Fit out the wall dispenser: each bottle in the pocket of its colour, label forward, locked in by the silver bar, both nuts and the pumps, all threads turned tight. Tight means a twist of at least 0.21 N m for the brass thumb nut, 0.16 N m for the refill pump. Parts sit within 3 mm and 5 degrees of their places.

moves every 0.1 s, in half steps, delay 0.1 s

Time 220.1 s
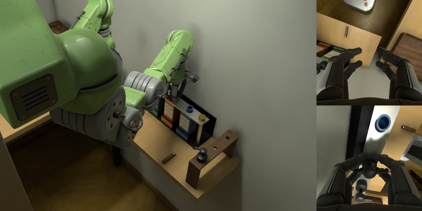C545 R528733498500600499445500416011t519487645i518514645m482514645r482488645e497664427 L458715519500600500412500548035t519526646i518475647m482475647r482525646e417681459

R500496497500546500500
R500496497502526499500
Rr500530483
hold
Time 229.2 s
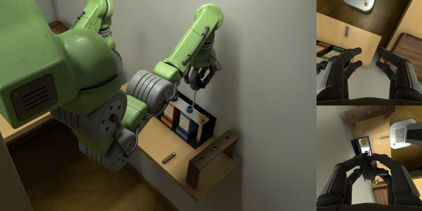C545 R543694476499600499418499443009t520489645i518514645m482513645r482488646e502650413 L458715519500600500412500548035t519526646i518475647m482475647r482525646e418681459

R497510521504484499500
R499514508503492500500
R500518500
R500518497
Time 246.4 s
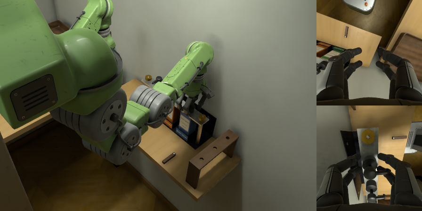C545 R543733482500600500425500434037t518474647i518527646m482527647r482473647e502668416 L458715519500600500412500548035t519526646i518475647m482475647r482525646e418681459

Rt500505500m500495500r500505500
Rt500505500i500496500m500495500r500505500
Rt500505500i500496500m500495500r500505500
Rt500505500i500496500m500495500r500505500
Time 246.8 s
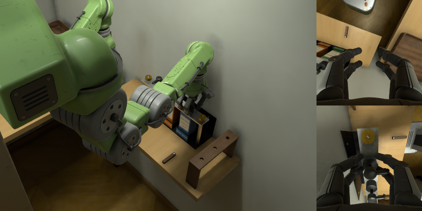C545 R543733482500600500425500434027t518480647i518522646m482521647r482479647e502668416 L458715519500600500412500548035t519526646i518475647m482475647r482525646e418681459

Rt500505500i500496500m500495500r500505500
Rt500505500i500496500m500495500r500505500
Rt500505500i500496500m500495500r500505500
Rt500501500i500496500m500500499r500505500
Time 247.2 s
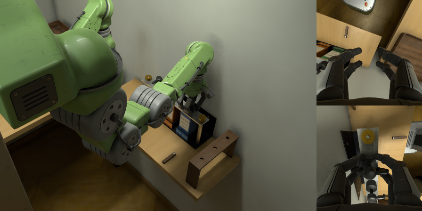C545 R543733482500600500425500434017t518485647i518518646m482517647r482484647e502668416 L458715519500600500412500548035t519526646i518475647m482475647r482525646e418681459

Ri500495500m500500499r500500499
Rt500506498i500493498m500490497r500508497
Rt500516493i500481492m500476491r500520491
Rt500524488i500471484m500467483r500531483
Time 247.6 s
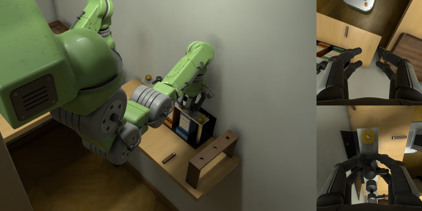C545 R543733482500600500425500434013t518486647i518515647m482516647r482485646e502668416 L458715519500600500412500548035t519526646i518475647m482475647r482525646e418681459

Rt500519491i500477489m500474488r500525488
Ri500478489m500475488
R500498497500506500500t499517492
R500498497500514500500
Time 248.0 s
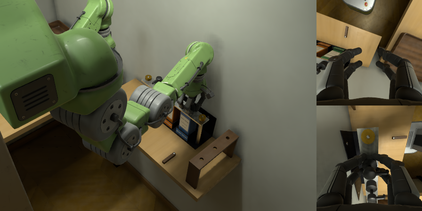C545 R543733482500600500424500435009t519489646i518514646m482514646r482487646e502668416 L458715519500600500412500548035t519526646i518475647m482475647r482525646e418681459

R500498497502532499500
R500498497502552499500
R500498497500578500500
R500498497500598500500
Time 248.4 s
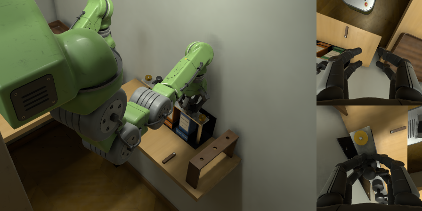C545 R543733482500600500408500460009t519489646i518514646m482514646r482487646e502669416 L458715519500600500412500548035t519526646i518475647m482475647r482525646e417681459

R500498497500608500500t499518491i500476488m500473487r500525487
R499498498500612500500t499520489i500473485m500470484r500528484
R499498498500612500500t499522488i500470483m500467482r500531482
R499498498500612500500t499523487i500469482m500466481r500532481
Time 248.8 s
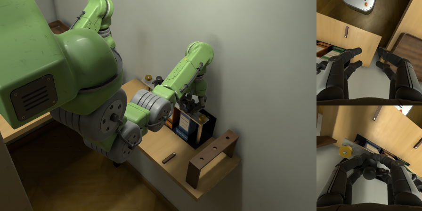C545 R543733482500600500408500538009t519489646i518514645m482514646r482487646e502671416 L458715519500600500412500548035t519526646i518475647m482475647r482525646e418681459

R500498497500612500500
R500498497502612499500
R500498497502610499500
R502498499500610500500
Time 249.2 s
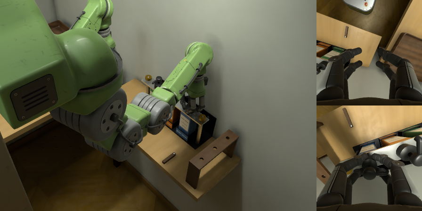C545 R543733482501600500466500594008t520489645i518513645m482513646r482488646e502674416 L458715519500600500412500548035t519526646i518475647m482475647r482525646e418681459

R502496499501612502500
R502496499500612500500
R500496497500612500500
R500496497500604500500
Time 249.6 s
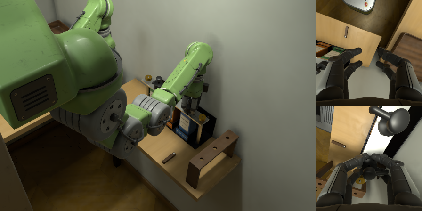C545 R543733482500600500546500589005t520492645i518513645m482513646r482487646e502676416 L458715519500600500412500548035t519526646i518475647m482475647r482525646e418681459

R500496497503566500500
hold
R500496497500504500500
hold
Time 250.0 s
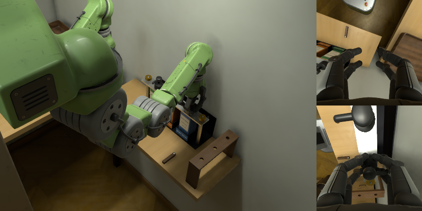C545 R543733482501600500577499564005t520492645i518513645m482513646r482487646e502677416 L458715519500600500412500548035t519526646i518475647m482475647r482525646e417681459

hold
Rt498519489i500471483m500468481
Rt499510494i500481490m500478488r500522489
Rt499492500i500501499m500500498r500500498
Rt499479502i500516502m500516501r500484501
Rt499478502i500520502m500519501r500482501
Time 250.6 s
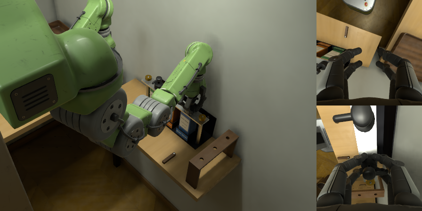C545 R543733482501600500577500564010t521488645i518513645m482514645r482485646e502677417 L458715519500600500412500548035t519526646i518475647m482475647r482525646e417681459

Rt498480501i500521501m500519501r500481501
R499500496t499493500i500509500m500509500r500491500
Rt499499500i500502500m500502500r500498500
Rt500503500i500498500
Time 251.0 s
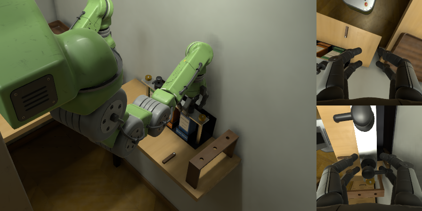C545 R543733482500600500577500564051t519467646i518533646m482532646r482467646e502677417 L458715519500600500412500548035t519526646i518475647m482475647r482525646e418681459

R501492502500492500500
R501488504500478500500
R500490503500442500500
R499496498500404500500
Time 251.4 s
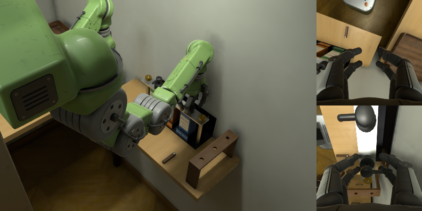C545 R543732483500600500568500574046t519469646i518531647m482531647r482469647e503676417 L458715519500600500412500548035t519526646i518475647m482475647r482525646e418681459

R499498498500386500500
R500498497500384500500
R499498496500384500500e501482502
R499498496500382500500
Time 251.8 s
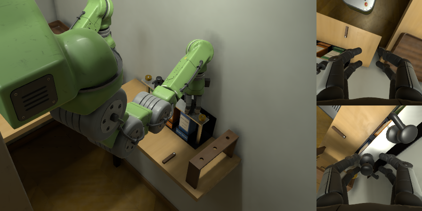C545 R543731483501600500492500600046t519469646i518531647m482531647r482469647e503674417 L458715519500600500412500548035t519526646i518475647m482475647r482525646e417681459

R499498498500382500500
R499500498500384500500
R500498497500384500500
R500498497500382500500
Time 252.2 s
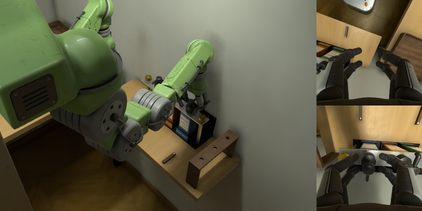C545 R543732483500600500418500558046t519469646i518531647m482531647r482469647e502672417 L458715519500600500412500548035t519526646i518475647m482475647r482525646e418681459

R499498498500382500500
R499498498500384500500
R499498496500384500500e501480502
R499500496500390500500
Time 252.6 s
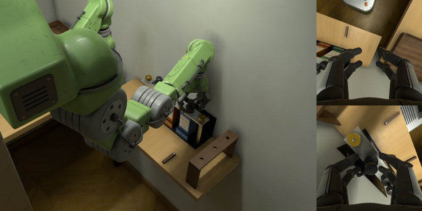C545 R543731483500600500403500475046t519469646i518531647m482531647r482469647e503669417 L458715519500600500412500548035t519526646i518475647m482475647r482525646e418681459

R498502494502424499500
R496506490502460499500
hold
hold
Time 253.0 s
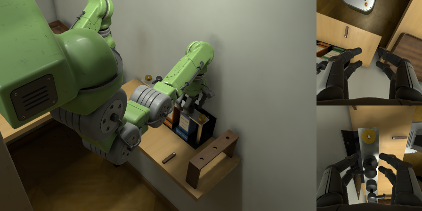C545 R543733482500600500426500433046t519469646i518531647m482531647r482469647e502667416 L458715519500600500412500548035t519526646i518475647m482475647r482525646e418681459

R499498498500500500500
hold
Rt500502500i500497500m500497500r500503500
Rt500504500i500495500m500495500r500505500
Rt500504500m500495500r500505500
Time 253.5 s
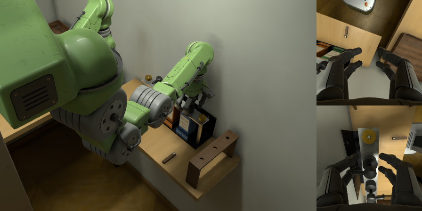C545 R543733482500600500426500432046t519469646i518531647m482531647r482469647e502668416 L458715519500600500412500548035t519526646i518475647m482475647r482525646e418681459

Rt500504500i500495500m500495500r500505500
Rt500504500i500495500m500495500r500505500
Rt500504500i500495500m500495500r500505500
Rt500504500i500495500m500495500r500505500
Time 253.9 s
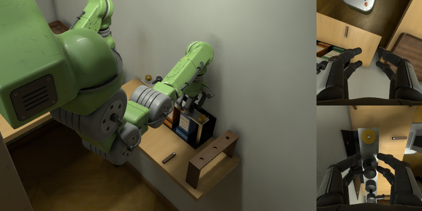C545 R543733482500600500426500432035t519475646i518525646m482525647r482475647e502668416 L458715519500600500412500548035t519526646i518475647m482475647r482525646e418681459

Rt500504500i500495500m500495500r500505500
Rt500504500i500495500m500495500r500505500
Rt500504500i500495500m500495500r500505500
Rt500504500i500495500m500495500r500505500
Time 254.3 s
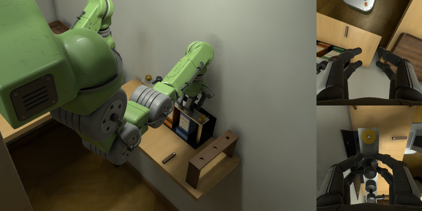C545 R543733482500600500426500432024t519480646i518519646m482519647r482481647e502668416 L458715519500600500412500548035t519526646i518475647m482475647r482525646e418681459

Rt500504500i500495500m500495500r500505500
Rt500504500i500499500m500499500r500505500
Rt500504501m500501500r500500499
Rt500502500r500500499
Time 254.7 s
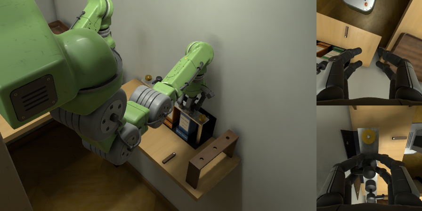C545 R543732482500600500426500432016t519485647i518517647m482517647r482485647e502668416 L458715519500600500412500548035t519526646i518475647m482475647r482525646e418681459

Rt500507497i500484494m500484494r500514494
Rt500514493i500474488m500473488r500525489
Rt500516492i500473487m500472487r500526488
Rm500475488
R500498497500506500500t499514493i500476488
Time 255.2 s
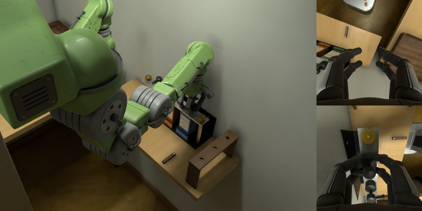C545 R543733482500600500426500433010t519487646i518514646m482513646r482487646e502668416 L458715519500600500412500548035t519526646i518475647m482475647r482525646e418681459

R500498497500514500500
R500498497500532500500
R500498497500550500500
R500498497500576500500
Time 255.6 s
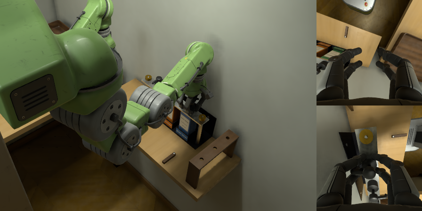C545 R543733482500600500419500442010t519487645i518513646m482513646r482487646e502668416 L458715519500600500412500548035t519526646i518475647m482475647r482525646e418681459

R500498497500596500500
R500498497500604500500t499515493i500474487m500474487r500526488
R500498497500608500500t499518491i500471485m500471485r500529485
R500498497500608500500t499520490i500468482m500468482r500532483
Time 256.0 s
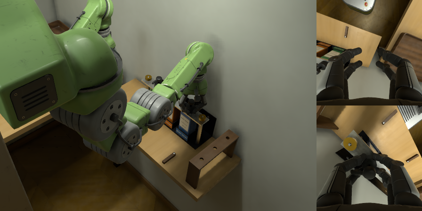C545 R543733482500600500400500503010t519487645i518513646m482513646r482487646e502670416 L458715519500600500412500548035t519526646i518475647m482475647r482525646e418681459

R500498497500606500500t499521489i500467481m500467481r500533482
R500498497500606500500r500533481
R500498497500608500500
R500498497500608500500
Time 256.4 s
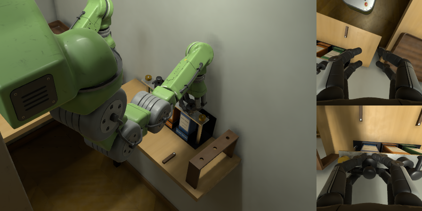C545 R543733482500600500432500574009t519488645i518513646m482513646r482487646e502673416 L458715519500600500412500548035t519526646i518475647m482475647r482525646e418681459

R500498497500608500500
R500498497500606500500
R500498497500606500500
R500498497502608499500
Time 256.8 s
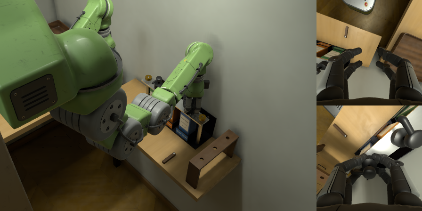C545 R543733482500600500505500600009t519488645i518513646m482513646r482487646e502675416 L458715519500600500412500548035t519526646i518475647m482475647r482525646e418681459

R500498497502602499500
R500498497500578500500
R502498499501552502500
R500496497501526502500
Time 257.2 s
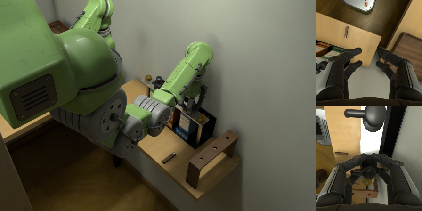C545 R543733482500600500569500573009t519488645i518513646m482513646r482487646e502677417 L458715519500600500412500548035t519526646i518475647m482475647r482525646e418681459

hold
hold
R500496497502502499500
hold
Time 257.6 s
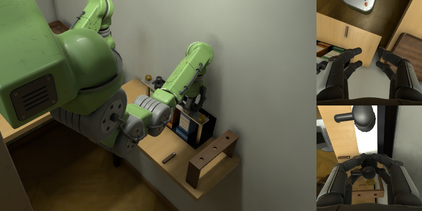C545 R543733482500600500576500565009t519488645i518512646m482513646r482487646e502677417 L458715519500600500412500548035t519526646i518475647m482475647r482525646e418681459

hold
Rt499520489
Rt499512493i500479488m500478488r500522488
Rt499495499i500501498m500500498r500500498
Rt499483502i500517501m500516501r500484501
R500496497t499482502i500520501m500519501r500481501
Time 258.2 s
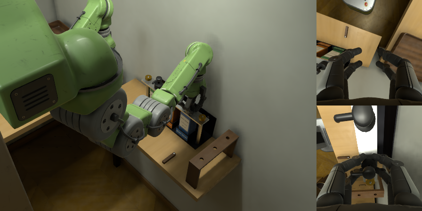C545 R543733482500600500576500565013t519485645i518513645m482515646r482486645e502677416 L458715519500600500412500548035t519526646i518475647m482475647r482525646e418681459

Rt499483501i500521501m500518501r500480501
Rt500493500i500510500m500508500r500490500
Rt500499500i500502500r500498500
R499498498t500502500m500499500
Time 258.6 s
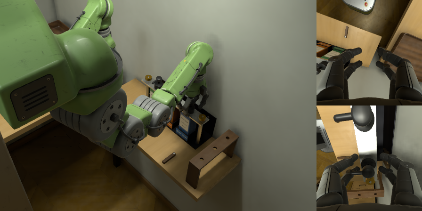C545 R543733482500600500577500564051t518467647i518533646m482532647r482467646e502677416 L458715519500600500412500548035t519526646i518475647m482475647r482525646e418681459

R499480498
R499458496
R499442487500498500500
R499436472500494500500e501478489
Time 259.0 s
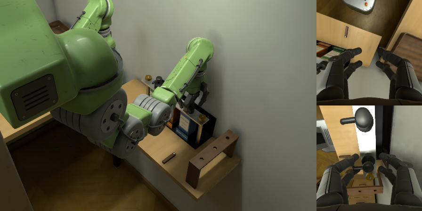C545 R543727482500600500576499564047t518469647i518531646m482531647r482469646e502676417 L458715519500600500412500548035t519526646i518475647m482475647r482525646e418681459

R499438445500484500500
R501450416498474501500
R501466395498470501500
R502480387498466501500
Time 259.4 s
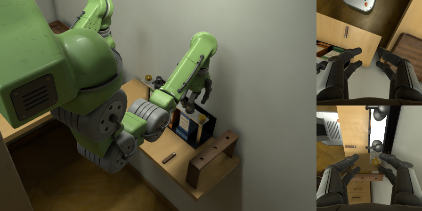C545 R543715469500600501567499574047t518469647i518531646m482531647r482469646e501674409 L458715519500600500412500548035t519526646i518475647m482475647r482525646e417681459

R502490384497464500500e471490422
R501498382497464500500e465486421
R499504384497466500500
R500508391497468500500
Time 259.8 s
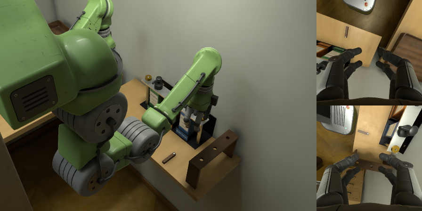C545 R544713444501600502546498589047t518469647i518531646m482531647r482469647e494674392 L458715519500600500412500548035t519526646i518475647m482475647r482525646e418681459

R500508412496472501500
R501508438497480503500
R501506467498490501500
hold
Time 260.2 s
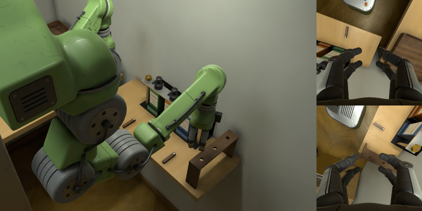C545 R544715428500600501530499596047t518469647i518531646m482531647r482469647e487674381 L458715519500600500412500548035t519526646i518475647m482475647r482525646e418681459

hold
hold
R497498497
hold
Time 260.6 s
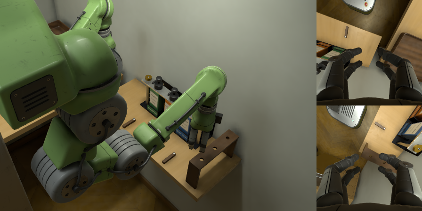C545 R544715428500600500529500596047t518469647i518531646m482531647r482469647e487674380 L458715519500600500412500548035t519526646i518475647m482475647r482525646e418681459

hold
hold
hold
hold
